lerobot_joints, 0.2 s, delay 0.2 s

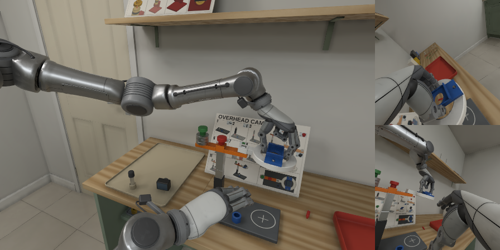R joints 32 17 -49 84 -28 -21 86, 707 77 225, 46 59 -66, 75 14 65, 104, tips 9 -10 133, 25 112 135, 6 113 135, -11 113 131. L joints 65 25 -24 49 48 -68 -4, 877 240 296, -1 -1 -100, -93 38 1, 41, tips 14 -22 134, 23 -79 135, 5 -79 135, -11 -46 60. Torso joints 861. Base. Camera 640 -343 624, -5 92 -38, 100 5 -1
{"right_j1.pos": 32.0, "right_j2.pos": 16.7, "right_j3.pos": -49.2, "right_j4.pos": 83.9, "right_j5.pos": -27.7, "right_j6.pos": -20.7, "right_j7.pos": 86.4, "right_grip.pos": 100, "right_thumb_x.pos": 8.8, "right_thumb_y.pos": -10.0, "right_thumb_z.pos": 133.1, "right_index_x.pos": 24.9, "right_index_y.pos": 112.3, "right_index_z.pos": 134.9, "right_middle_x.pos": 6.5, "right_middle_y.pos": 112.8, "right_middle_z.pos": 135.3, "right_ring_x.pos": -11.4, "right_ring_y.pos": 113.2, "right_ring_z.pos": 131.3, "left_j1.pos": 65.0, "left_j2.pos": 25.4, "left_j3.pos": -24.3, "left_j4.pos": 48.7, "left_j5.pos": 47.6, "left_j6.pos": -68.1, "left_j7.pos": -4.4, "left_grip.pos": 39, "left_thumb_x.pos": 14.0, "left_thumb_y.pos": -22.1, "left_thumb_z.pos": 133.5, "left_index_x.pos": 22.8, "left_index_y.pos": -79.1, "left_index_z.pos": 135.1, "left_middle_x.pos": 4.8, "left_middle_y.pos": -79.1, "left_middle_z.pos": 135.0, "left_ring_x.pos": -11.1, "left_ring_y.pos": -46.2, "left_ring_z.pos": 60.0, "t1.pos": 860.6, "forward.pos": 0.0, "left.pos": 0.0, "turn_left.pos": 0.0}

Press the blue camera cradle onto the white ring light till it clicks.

{"right_j1.pos": 31.9, "right_j2.pos": 17.0, "right_j3.pos": -49.4, "right_j4.pos": 84.7, "right_j5.pos": -27.7, "right_j6.pos": -21.2, "right_j7.pos": 86.4, "right_grip.pos": 100, "right_thumb_x.pos": 8.8, "right_thumb_y.pos": -9.9, "right_thumb_z.pos": 133.1, "right_index_x.pos": 24.9, "right_index_y.pos": 112.2, "right_index_z.pos": 134.9, "right_middle_x.pos": 6.5, "right_middle_y.pos": 112.7, "right_middle_z.pos": 135.4, "right_ring_x.pos": -11.4, "right_ring_y.pos": 113.0, "right_ring_z.pos": 131.4, "left_j1.pos": 64.8, "left_j2.pos": 26.3, "left_j3.pos": -23.6, "left_j4.pos": 51.7, "left_j5.pos": 47.3, "left_j6.pos": -70.7, "left_j7.pos": -2.7, "left_grip.pos": 25, "left_thumb_x.pos": 22.0, "left_thumb_y.pos": -79.3, "left_thumb_z.pos": 104.5, "left_index_x.pos": 22.2, "left_index_y.pos": -46.9, "left_index_z.pos": 123.4, "left_middle_x.pos": 5.1, "left_middle_y.pos": -49.3, "left_middle_z.pos": 122.7, "left_ring_x.pos": -11.1, "left_ring_y.pos": -45.4, "left_ring_z.pos": 60.6, "t1.pos": 860.2, "forward.pos": 0.1, "left.pos": 0.1, "turn_left.pos": 0.0}
